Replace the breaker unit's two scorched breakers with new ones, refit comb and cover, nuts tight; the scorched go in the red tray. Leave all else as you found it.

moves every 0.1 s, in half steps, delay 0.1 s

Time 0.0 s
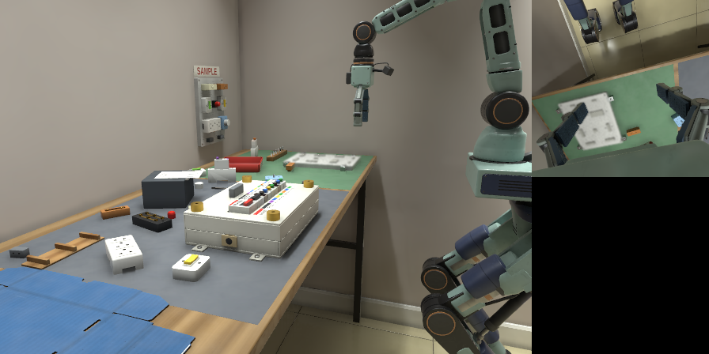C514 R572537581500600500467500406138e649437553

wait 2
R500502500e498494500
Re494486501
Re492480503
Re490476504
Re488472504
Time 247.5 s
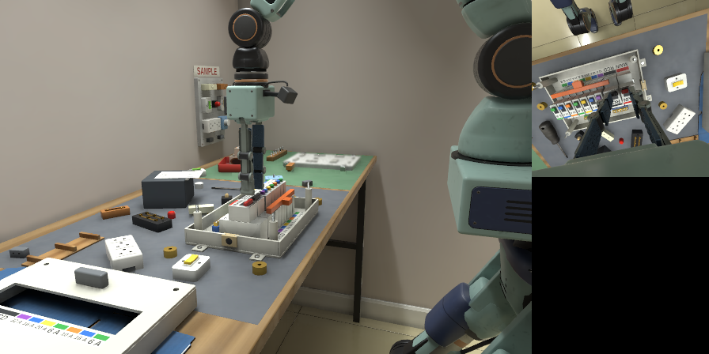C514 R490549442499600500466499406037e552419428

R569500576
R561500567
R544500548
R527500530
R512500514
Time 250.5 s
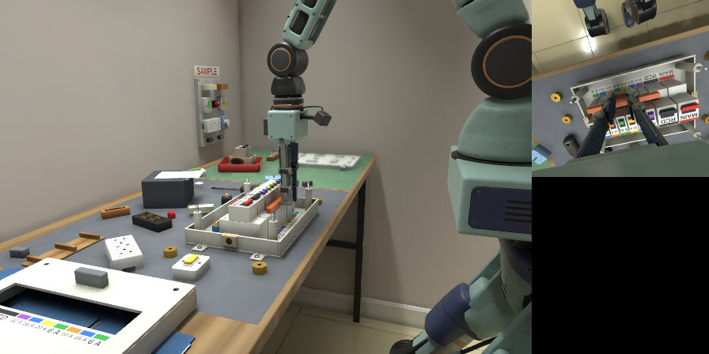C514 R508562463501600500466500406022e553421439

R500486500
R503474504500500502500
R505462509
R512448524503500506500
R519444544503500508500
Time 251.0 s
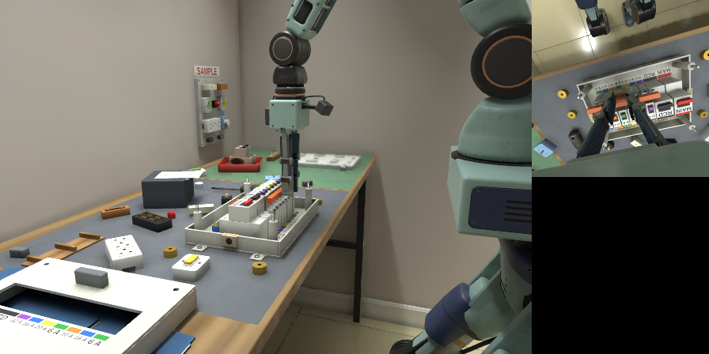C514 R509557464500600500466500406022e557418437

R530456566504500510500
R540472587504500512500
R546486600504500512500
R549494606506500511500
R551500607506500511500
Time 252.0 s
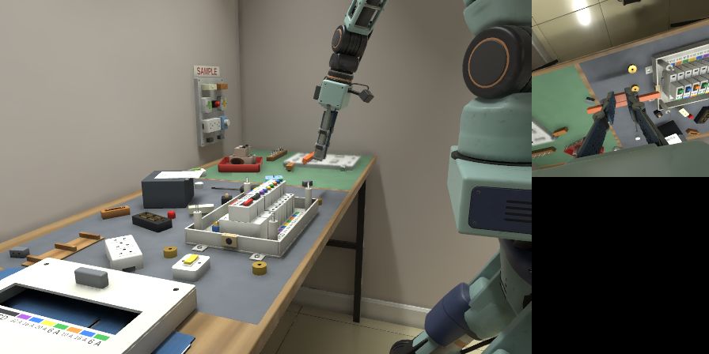C514 R533548515477597508466500406022e577418453

R533572572506500511500
R529582556506500511500
R520580539505500509500
R512568526
R504548512502500502500
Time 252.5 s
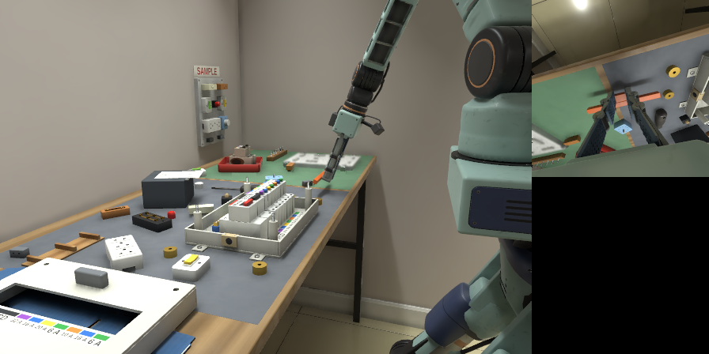C514 R540566531468594511466500406022e586432474

R500532502
R502518498
R500510498
hold
R500502500500500500515
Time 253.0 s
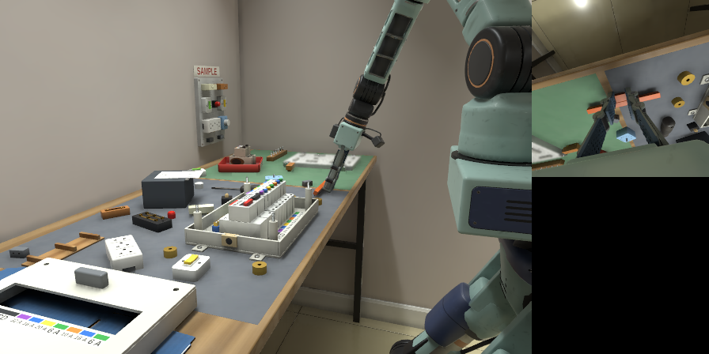C514 R541574532467594512466500406022e588437480

hold
hold
hold
hold
hold
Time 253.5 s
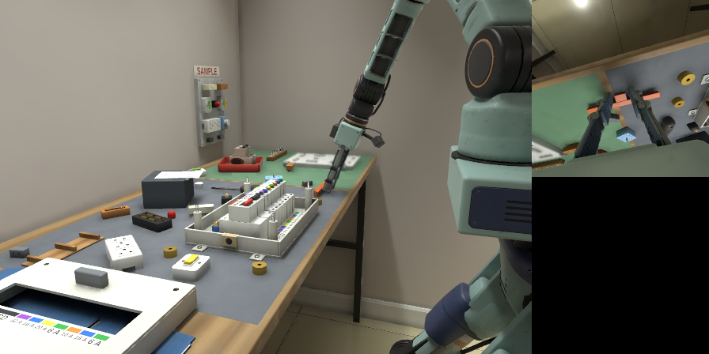C514 R541574533467594512466500406037e588437480

R502494498
R503482495498502500500
R502458490496510501500
R499438482494516499500
R489418471490526498500
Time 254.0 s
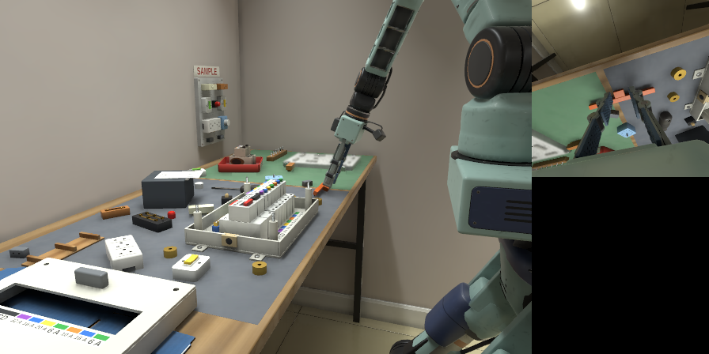C514 R541568531468594512462498408038e588434477

R480410463485536496500
R470414452483544495500
R461428441483548493497
R452452428483548493500
R444474416483548493494
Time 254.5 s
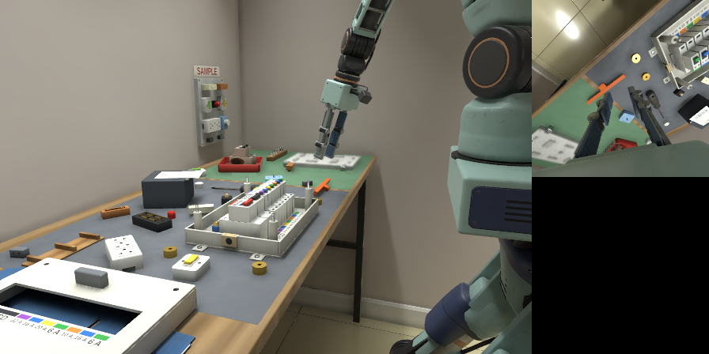C514 R535548520475596510434490426037e577419455

R440490410485548494500
R437498407487548494500
R436500403487548492497
R437500405489548492494
R437502405489550492500e472500462
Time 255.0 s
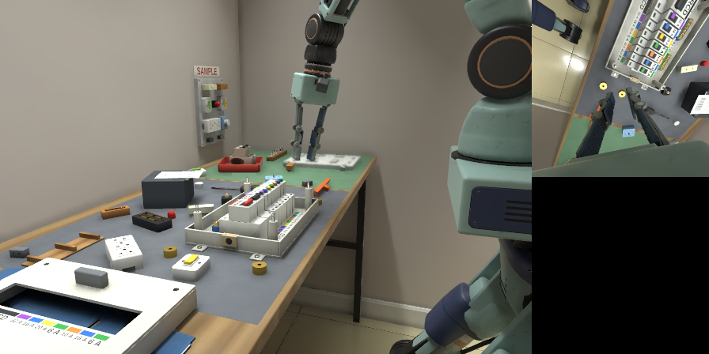C514 R517544492486599506406489468026e567415439

R434502401489550492497e470502464
R435500405491550491500e466504465
R439500406493550491497
R442500412495546493500
R450502423495540495500
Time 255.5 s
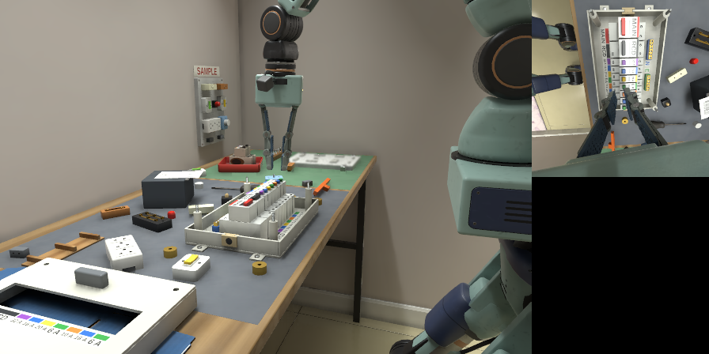C514 R501544466497600502401496515019e558416428

R463500445495530495500
R478500465497518496500
R489500483498508500500
hold
hold
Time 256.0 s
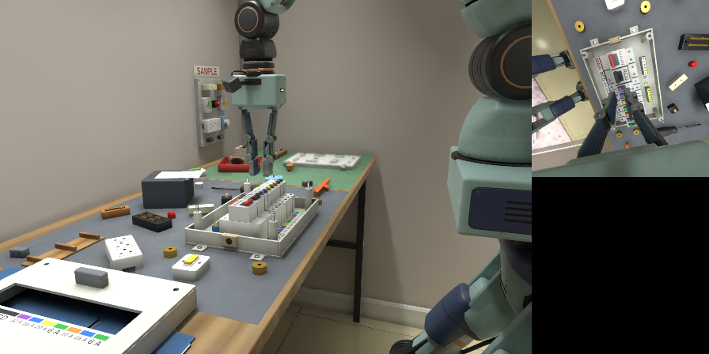C514 R494544455500600500406500534019e552418423

R500504500500500500500
R500508500
R500516500
R502524502
R502530500
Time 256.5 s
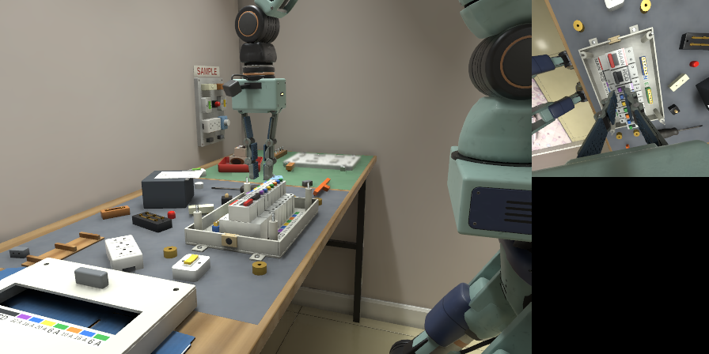C514 R494547455500600500406500534019e551418423

R500532500
R500530500
R500522502
R502512502
R500508500
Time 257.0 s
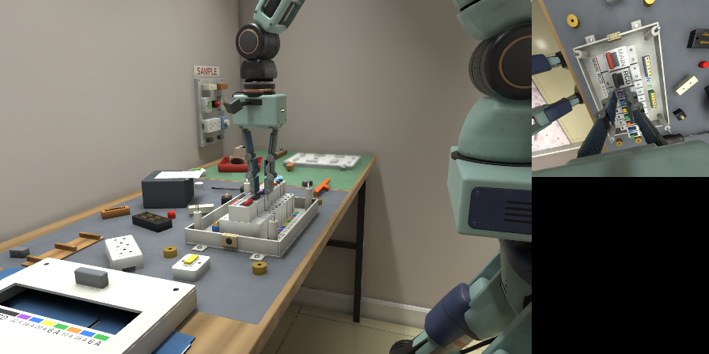C514 R494554455500600500406500534019e546421425

hold
hold
R502502500500500500481
hold
R500502500
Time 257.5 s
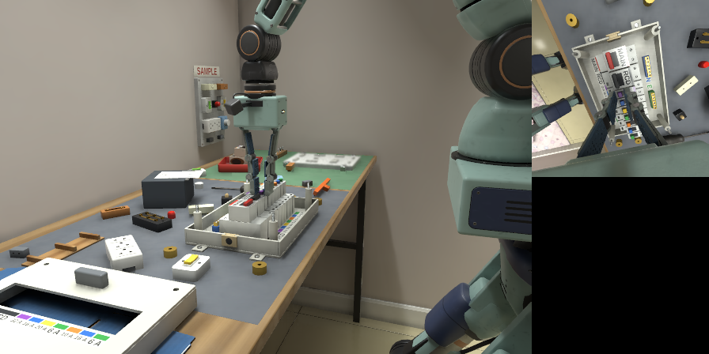C514 R494555455500600500406500534018e546421425

hold
hold
hold
hold
hold
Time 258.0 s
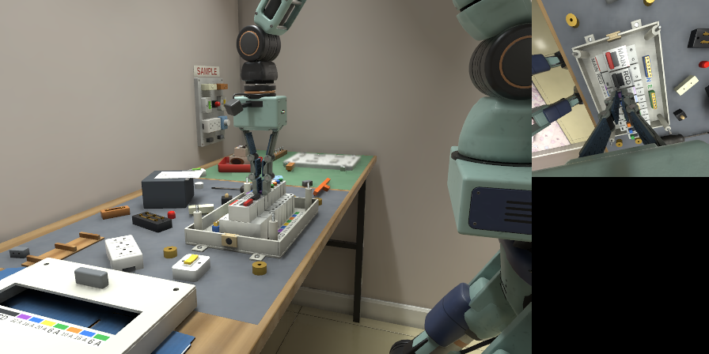C514 R494555455500600500406500534007e546421425

R500498500
R500496500
hold
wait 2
R500496500
R500492500
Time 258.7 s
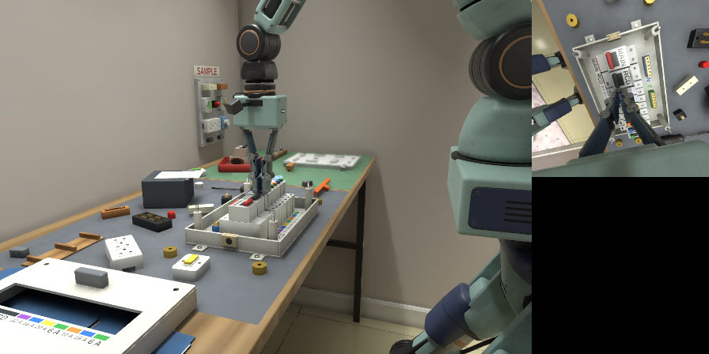C514 R494554455500600500406500534007e546421425

R500488500
R500486500
R500490500
R498496500
R498504500
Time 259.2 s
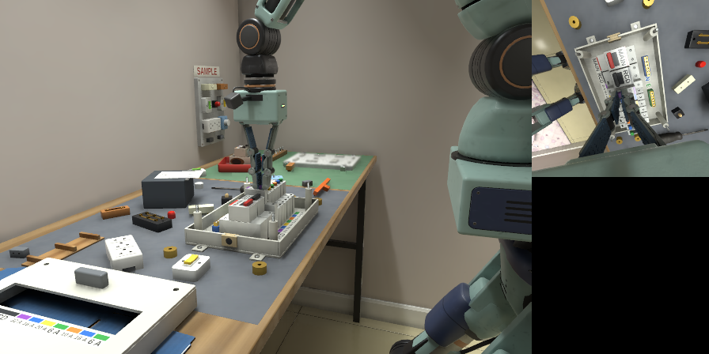C514 R494552455500600500406500534007e548420424

R500510500
R500510500
R500508500
hold
hold
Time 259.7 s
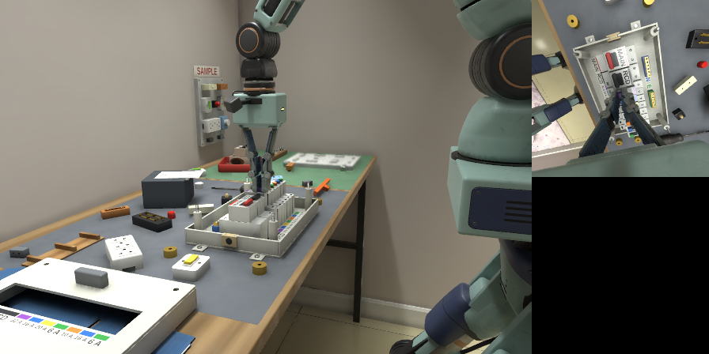C514 R494554455500600500406500534007e547421425

hold
R500502500
R500504500
R500508500
R500510500
R500514500
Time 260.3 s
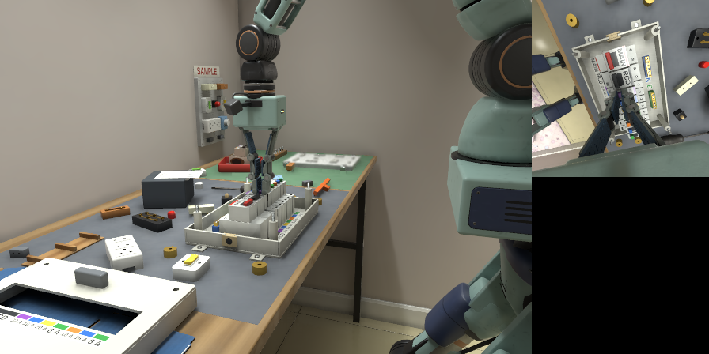C514 R494555455500600500406500534007e546421425

R500520500
R500524500
R500524500
R500520500
R498514500
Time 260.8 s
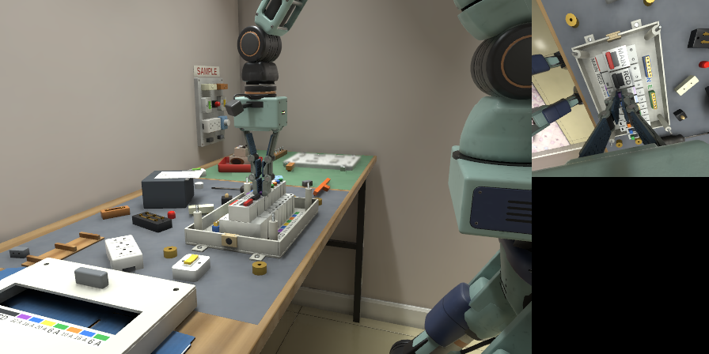C514 R494555455500600500406500534007e545422425

R498508500
R498502500
R498498500
R498496500
hold
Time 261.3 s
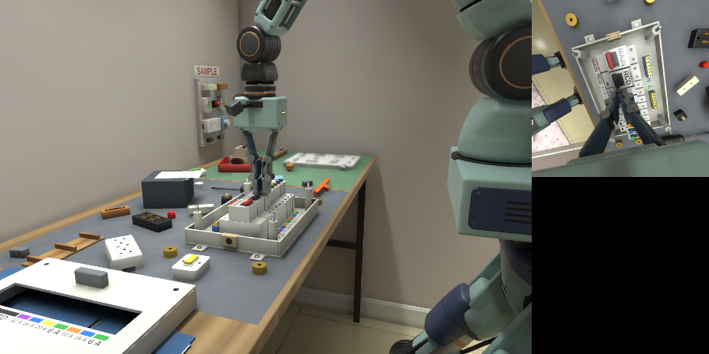C514 R494555455500600500406500534007e546421425

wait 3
R500498500
hold
R500500502
hold
hold
R500502502500500500512
hold
R500502500
hold
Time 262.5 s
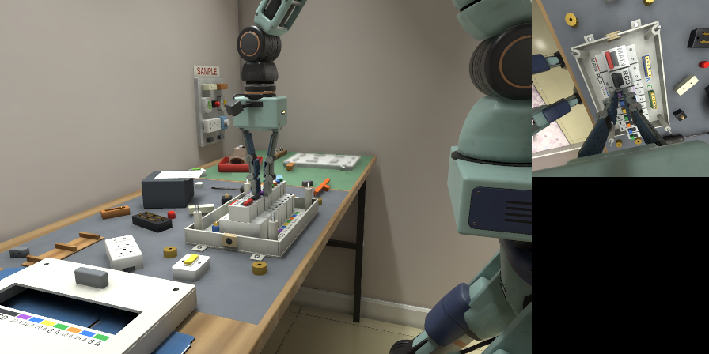C514 R494555455500600500406500534014e546421425

R500502500
R502494500
R502484500
R505470507
R509460521
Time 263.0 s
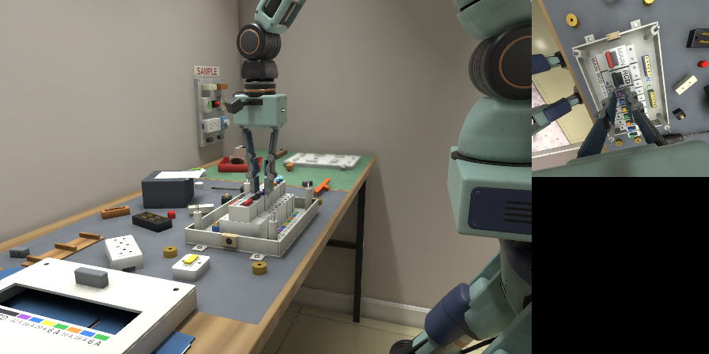C514 R494554455500600500406500534019e547421425

R519460544
R530470564
R539482583
R543494593
R542500589
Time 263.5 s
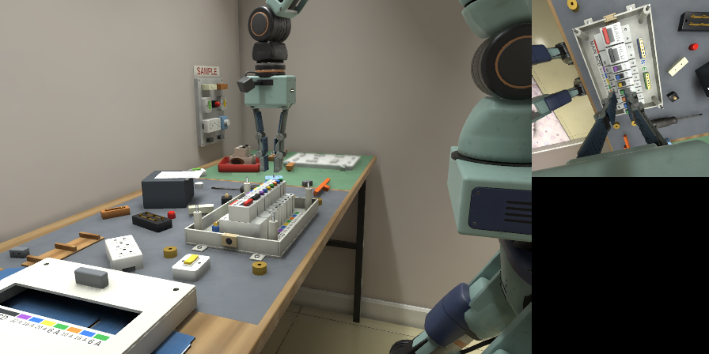C514 R499545466500600500406500534019e553418428

R536500577
R527500555
R515500534
R506502515
hold
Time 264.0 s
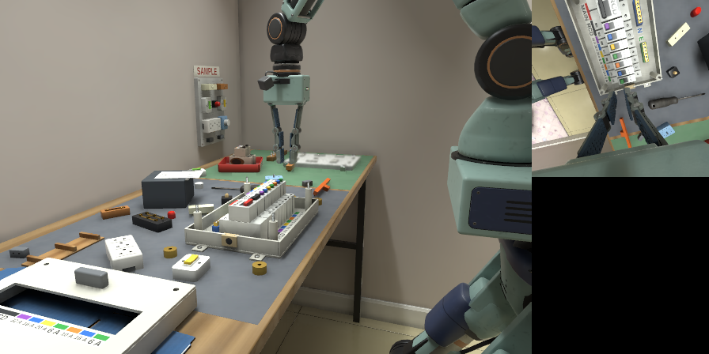C514 R508544487500600500406500534019e554420436

R500500500
hold
R500500502
R507504509500492502500
R517508520501480504504
R532516536503462508500
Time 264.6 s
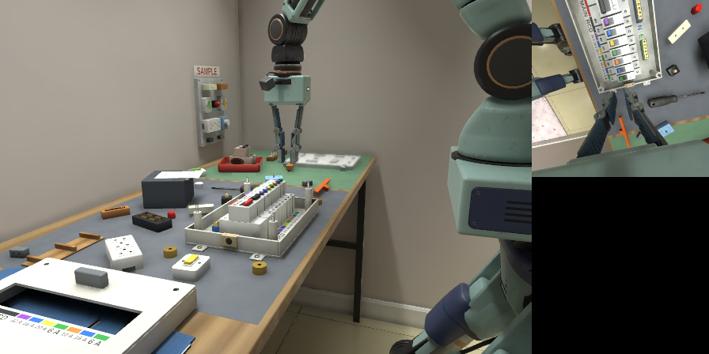C514 R509545488500600500406500533019e554420437

R544524552508444511508
R557528566510432513500
R564532573512422514503
R567534577516418514500
R569534578520418513504
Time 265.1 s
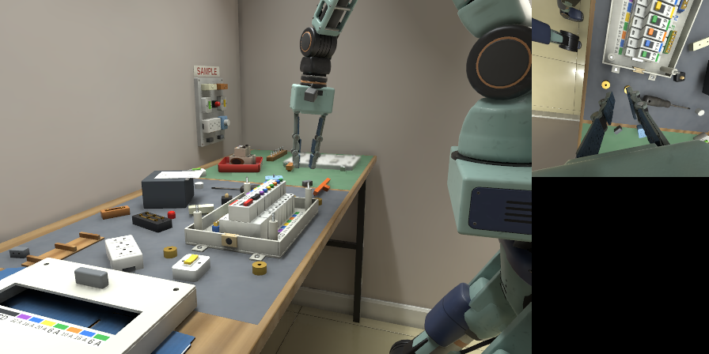C514 R521551503488599504403489478031e563420448

R567532577524420510500
R567534577526420510503
R561530569526428508500
R552524561524440508500
R537518543517456505500
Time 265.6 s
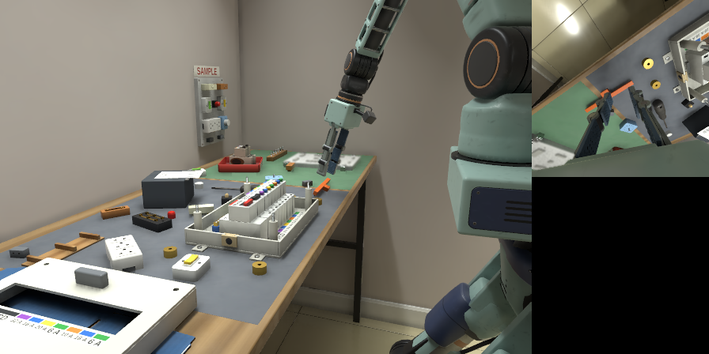C514 R537560522474596509440491421038e585426467

R524512527512472502500
R510506513506486501500
hold
R500500500
hold
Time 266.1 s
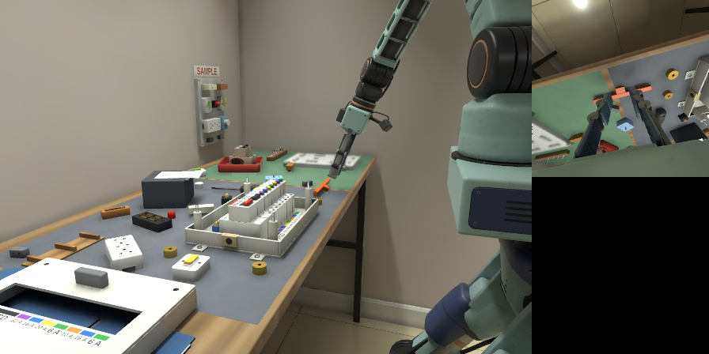C514 R545563531467594512466500406038e595431474

hold
R500504500
R498510500
R496518503
R496524503
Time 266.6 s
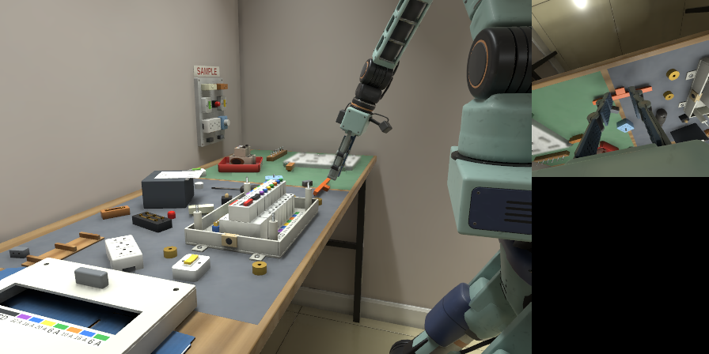C514 R544565531467594512466500406038e595431474

R495530505
R493534505
R490528504
R492522501
R492516501
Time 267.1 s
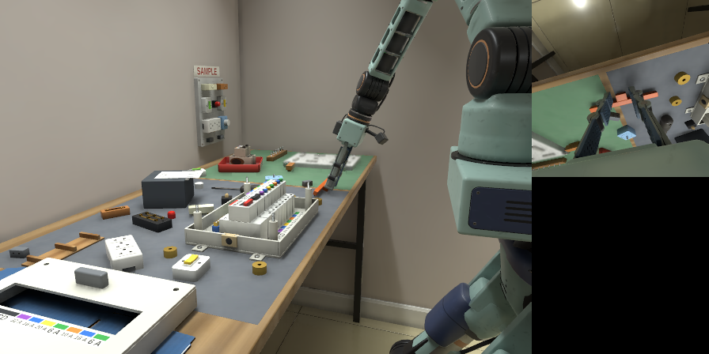C514 R542572532467594512466500406038e594437479

R494508503
R496502503
R498502502
hold
R498502502500500500462
hold
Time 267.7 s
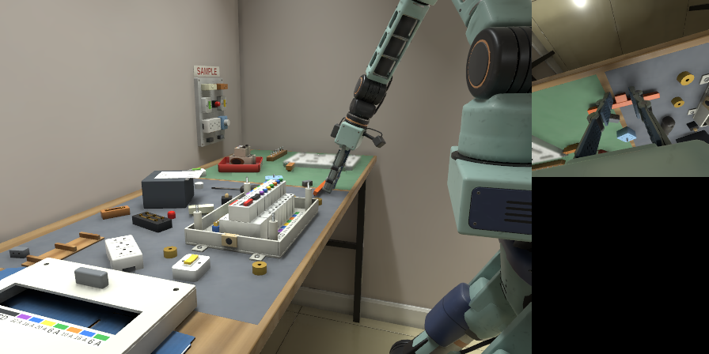C514 R541574532467594512466500406038e593438481

hold
R500502498500500500500
hold
hold
hold
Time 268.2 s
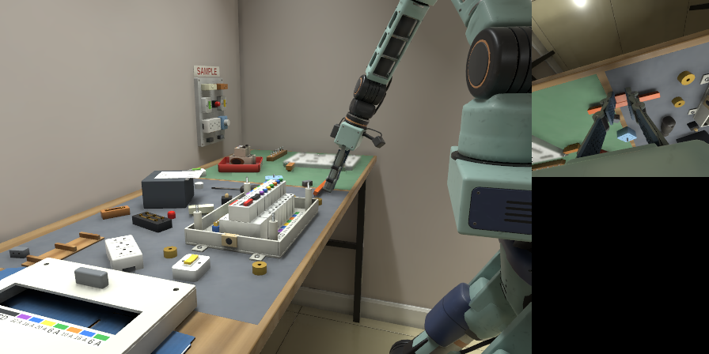C514 R541574533467594512466500406023e593438481

hold
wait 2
R502492498
R505480495
R504458489500500498500
R501438482499500496500
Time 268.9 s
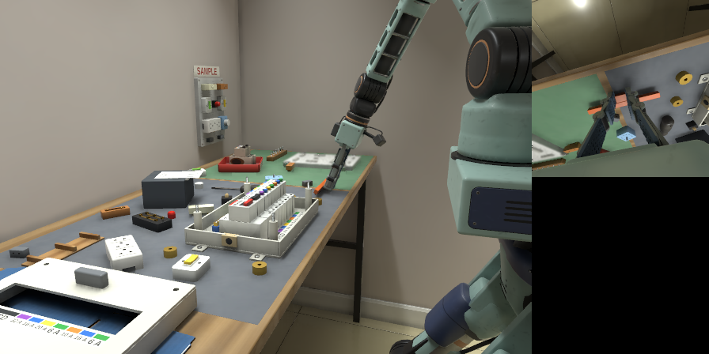C514 R542572532467594512466500406022e593437479

R491418471497500492500
R484410460495500491500
R474422447494500489500
R466438435496500488500
R457462420494498487500
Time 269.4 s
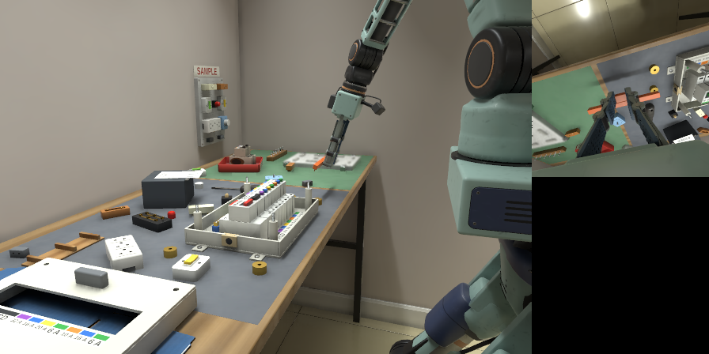C514 R540554524473596510465500406022e586422462

R451480408494498487500
R448494403494500489500
R448500399494500489500
R448500399494500489500
R448500399494500489500
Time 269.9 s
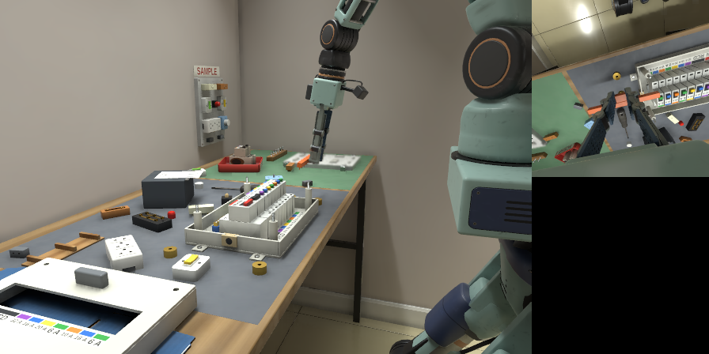C514 R526547497485599506466500406022e576415446

R446500399494500489500
R448502401494500487500
R454508412494500489500
R462514425495500491500
R474514449495500495500
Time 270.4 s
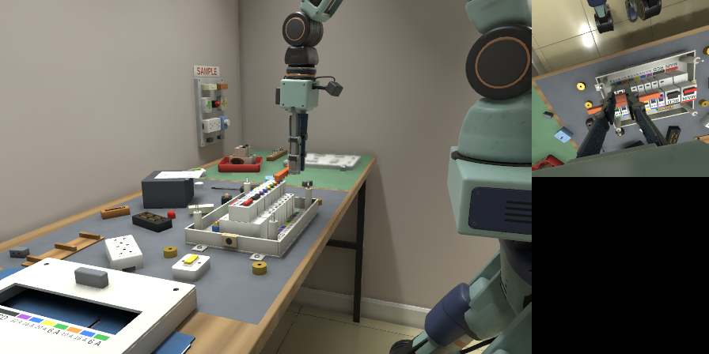C514 R512547471497600502466501406022e567415437

R483512470
R494508487
R499502496500500500500
R500500500
hold
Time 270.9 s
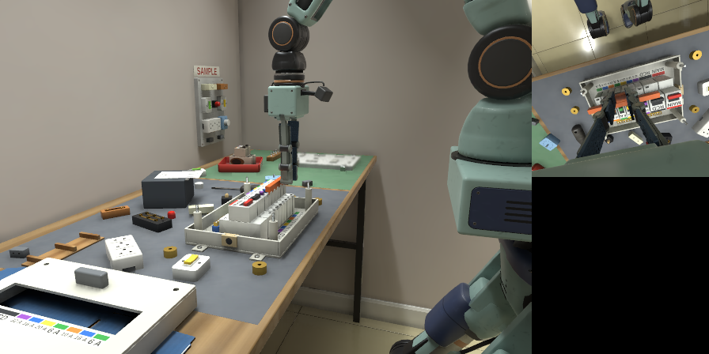C514 R509550463500600500466500406022e563416437

hold
R500502500
R500506500
R500510500
R500516500
R502522500
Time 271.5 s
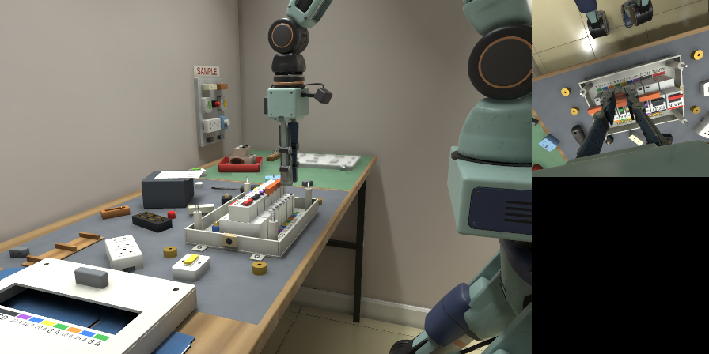C514 R508551463500600500466500406022e562416437

R502528500
R500528500e485512521
R500528500
R500522502
R502516500
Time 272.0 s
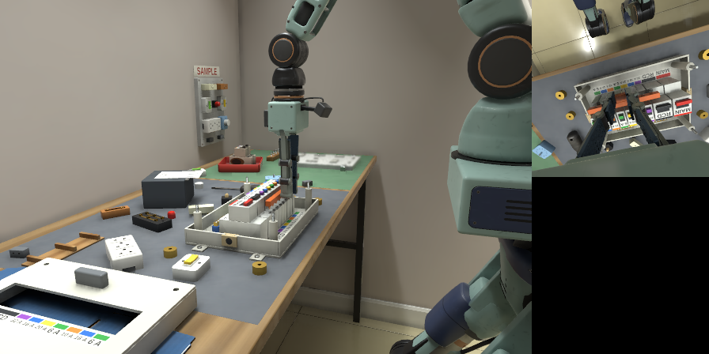C514 R508558463500600500466500406022e558419441

R500508500
R500504500
R500504500
hold
hold
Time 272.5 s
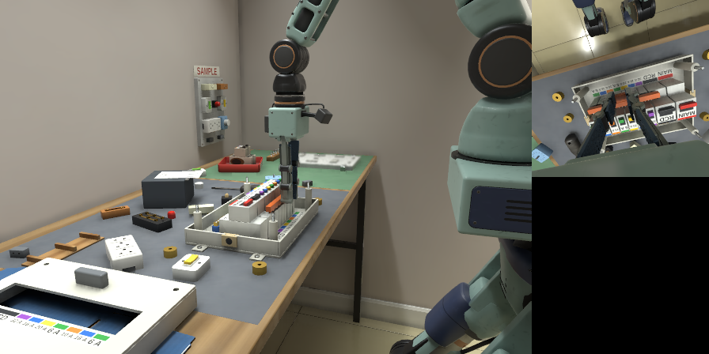C514 R509561463500600500466500406022e556420442

hold
R500502500
R500504500
hold
R500506500
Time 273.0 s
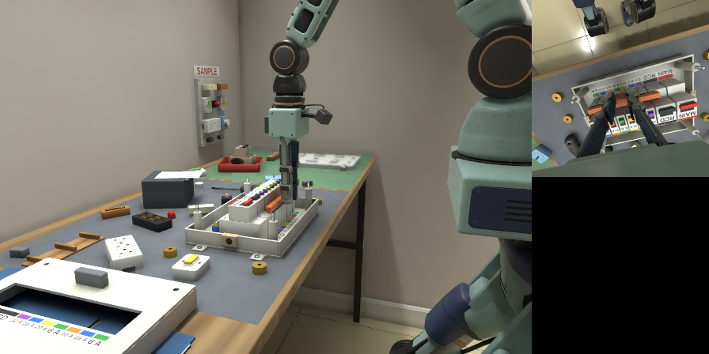C514 R509561463500600500466500406022e556420443

hold
hold
hold
R500500500500500500515
hold
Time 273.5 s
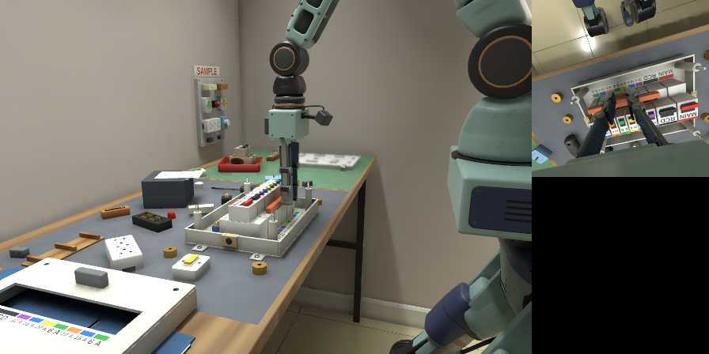C514 R509562463500600500466500406022e556421443

R500500500
hold
hold
hold
R500492500
R498480498
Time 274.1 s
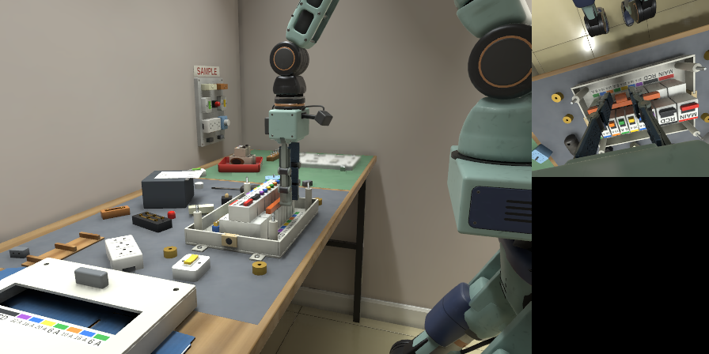C514 R509561463500600500466500406038e556421443

R493464493
R486452486
R471454468
R454462449
R439480433
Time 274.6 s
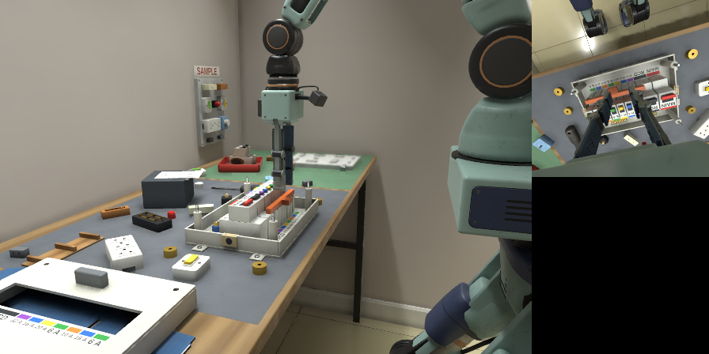C514 R504551458500600500466500406038e560417437

R429494422
R422500415
R422500415
R424500415498500500500
R424502415
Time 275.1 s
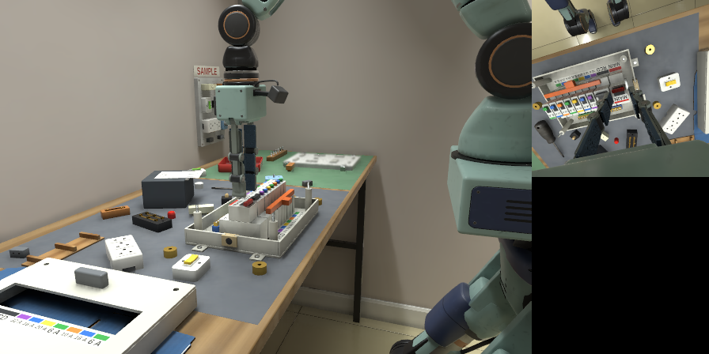C514 R484549435500600501466501406038e550420430

R424502415
R422502415500498500497
R422502415
R424502415
R422500413
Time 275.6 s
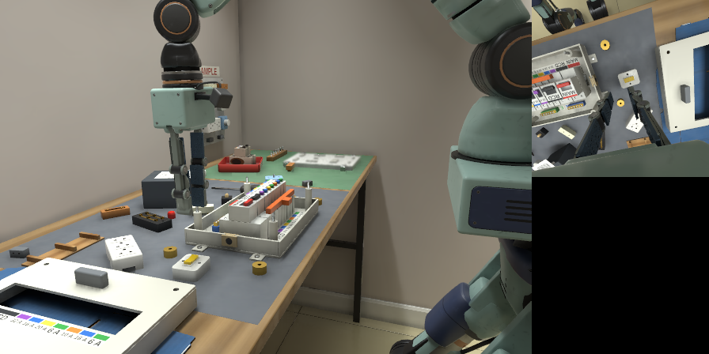C514 R466549414501600501466501406035e535428422

R424500417
R425502419
R425504419e450560465
R434510425
R444514438
